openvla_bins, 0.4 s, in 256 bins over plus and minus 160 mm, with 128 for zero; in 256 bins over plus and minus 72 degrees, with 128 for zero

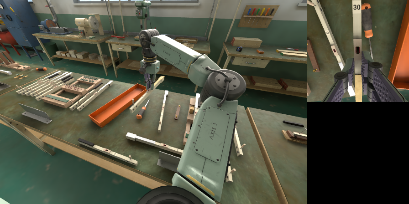R -16 -91 652, 1 76 65, -87 -31 37, 12. Base. Camera 539, 0 -76 -66

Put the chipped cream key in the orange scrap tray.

46 112 147 128 132 132 1 128 128 128
